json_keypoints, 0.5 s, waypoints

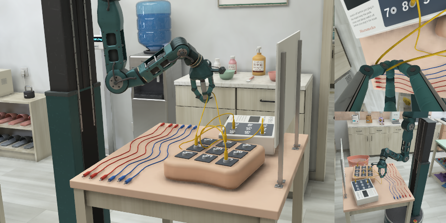R 374 170 173, 7 22 -97, -60 -77 -22, 0, tips 0 -6 153, 7 4 154, -7 4 153. Base. Camera 911 -1449 552, -39 89 -24, 92 39 -4
{"arm": {"points": [366.0, 143.8, 289.9, 380.5, 178.0, 175.4, 368.4, 162.6, 171.0], "thumb": [0.0, -5.7, 153.2], "index": [6.7, 3.8, 154.1], "middle": [-6.9, 4.0, 152.8]}, "base": [0.0, 0.0, 0.000]}

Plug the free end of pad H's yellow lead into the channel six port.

{"arm": {"points": [337.3, 19.1, 386.1, 351.8, 113.0, 312.1, 342.7, 101.5, 298.5], "thumb": [0.0, 3.0, 148.4], "index": [-5.4, -3.2, 146.9], "middle": [2.7, -1.8, 147.2]}, "base": [0.0, 0.0, -0.001]}
